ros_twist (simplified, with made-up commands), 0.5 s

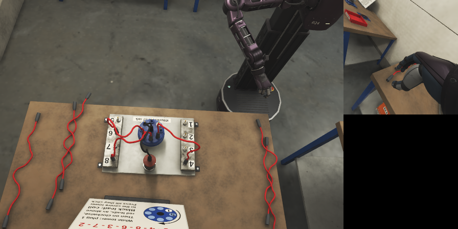R 427 -273 990, 15 20 -97, 87 44 22, 33, tips 12 17 104, 20 62 106, 5 62 105, -8 34 56, -18 33 50. Base. Camera 1107 -825 2069, -44 7 -90, -1 100 8

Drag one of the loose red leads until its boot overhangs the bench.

twist: {linear: {x: 0.099, y: 0.041, z: -0.044}, angular: {x: -0.36, y: -0.20, z: 0.52}}
gripper: {position: 0.033}
thumb: {thumb_x: 0.000, thumb_y: 0.000, thumb_z: 0.000}
index: {index_x: 0.000, index_y: 0.000, index_z: 0.000}
middle: {middle_x: 0.000, middle_y: 0.000, middle_z: 0.000}
ring: {ring_x: 0.000, ring_y: 0.000, ring_z: 0.000}
little: {little_x: 0.000, little_y: 0.000, little_z: 0.000}
cmd_vel: {linear: {x: 0.000, y: 0.000}, angular: {z: 0.000}}
